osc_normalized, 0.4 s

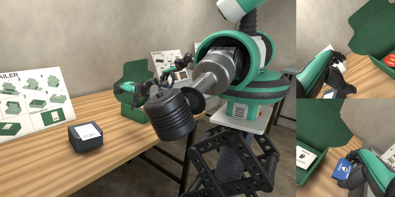R 502 -252 920, 2 12 -99, 100 -2 2, 62, tips 14 10 124, 21 87 125, 4 87 125, -12 87 121, -28 83 109. L 447 206 955, 49 -10 -86, -85 14 -50, 88, tips 15 5 124, 21 -98 126, 4 -98 126, -13 -99 122, -28 -97 106. Base. Camera -141 860 1308, 54 -76 -36, -80 -60 6

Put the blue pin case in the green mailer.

[-0.039, 0.550, -0.034, -0.005, 0.002, 0.025, 0.02, 0.000, 0.000, 0.000, 0.000, 0.000, 0.000, 0.000, 0.000, 0.000, 0.000, 0.000, 0.000, 0.000, 0.000, 0.000, 0.000, 0.000, 0.000, 0.000, 0.000, 0.000, -0.84, 0.000, 0.000, 0.000, 0.000, 0.000, 0.000, 0.000, 0.000, 0.000, 0.000, 0.000, 0.000, 0.000, 0.000, 0.000, 0.000, 0.000, 0.000]
